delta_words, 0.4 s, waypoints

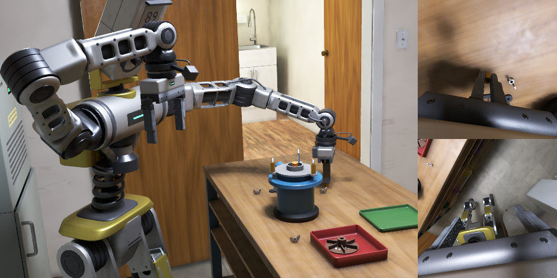R -111 274 1143, 0 100 0, -45 0 -89, 110. L 360 607 1701, 1 100 0, -30 0 -95, 13. Base. Camera 1497, -2 25 97, 100 6 0

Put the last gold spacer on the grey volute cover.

R right 0 L left 56 up 116 near 71 close 13
